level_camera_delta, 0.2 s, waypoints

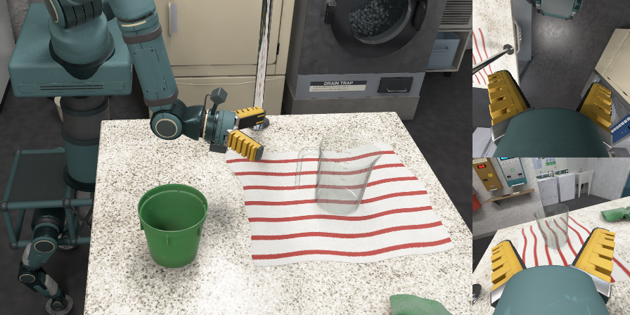R 94 681 944, 99 9 -8, -8 1 -100, 87. L -43 388 1476, 0 100 0, -13 0 99, 87. Camera 848, 3 62 78, 100 -6 0

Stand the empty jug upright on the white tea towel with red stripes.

R497486500500500500500 L500500500500500500501
